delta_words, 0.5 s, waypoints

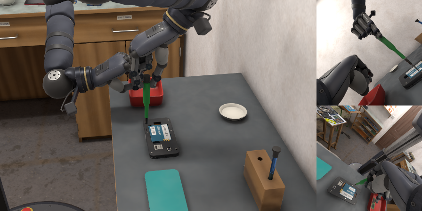R -26 462 783, -4 100 3, -99 -3 -16, 1, tips 16 37 125, 15 61 125, 7 45 63, -10 43 56, -22 42 51. L -29 528 894, 85 49 20, -51 86 5, 0, tips 21 -44 81, 17 -48 124, 6 -44 74, -10 -40 66, -23 -38 60. Base. Camera 1489, 0 56 83, 100 1 0

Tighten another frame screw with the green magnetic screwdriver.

R down 3 near 1 ccw 5 close 1t501518493i503481493m500500500r500499500l501499501 L near 1 tipaway 0t500500500i500500501m500500501r500500500l500500500 B500500500
